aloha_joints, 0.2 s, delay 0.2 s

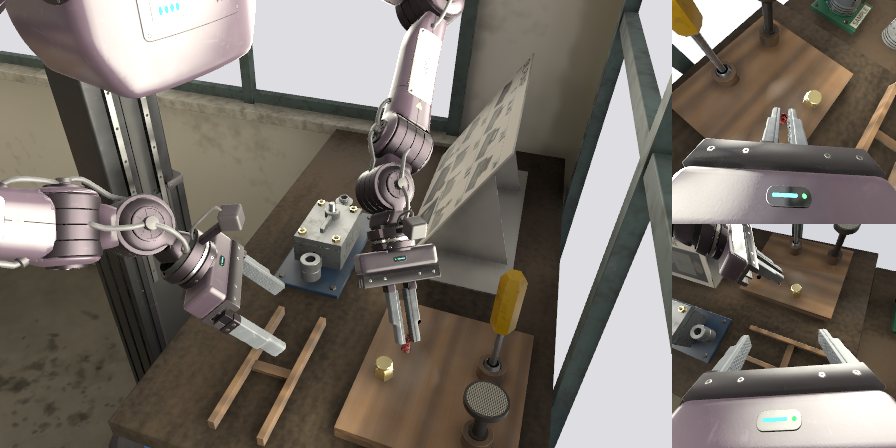R joints 45 71 -111 132 14 -34 -128, 328 -111 937, 52 44 -73, 64 -77 0, 98. L joints 51 40 -100 101 -8 -32 -108, 462 14 871, 49 -44 -75, -67 -74 0, 11. Torso joints 859. Base. Camera 688 -482 1463, -46 66 -60, 82 57 0
[0.894, 0.701, -1.748, 1.757, -0.141, -0.559, -1.877, 0.10, 0.787, 1.242, -1.929, 2.312, 0.252, -0.593, -2.239, 0.89, 0.859, 0.000, 0.000, 0.000]

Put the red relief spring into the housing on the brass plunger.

[0.920, 0.737, -1.723, 1.828, -0.198, -0.588, -1.845, 0.09, 0.787, 1.242, -1.929, 2.312, 0.253, -0.593, -2.240, 0.89, 0.859, 0.000, 0.000, 0.000]
